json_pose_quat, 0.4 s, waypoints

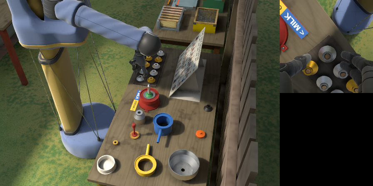R 495 -49 64, 0 -1 -100, -60 80 -1, 78, tips 0 -52 177, 15 48 178, -15 49 178. Base. Camera 699 -1681 1507, -9 70 -71, 100 9 -4
{"arm": {"position": [0.495, -0.049, 0.064], "rotation": [0.000, 0.319, -0.948, 0.004], "gripper": 0.078, "thumb": [0.000, -0.052, 0.177], "index": [0.015, 0.048, 0.178], "middle": [-0.015, 0.049, 0.178]}, "base": [0.000, 0.000, 0.000]}

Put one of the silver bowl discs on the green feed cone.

{"arm": {"position": [0.495, -0.048, 0.062], "rotation": [-0.001, 0.321, -0.947, 0.002], "gripper": 0.081, "index": [0.015, 0.052, 0.178], "middle": [-0.015, 0.051, 0.178]}}
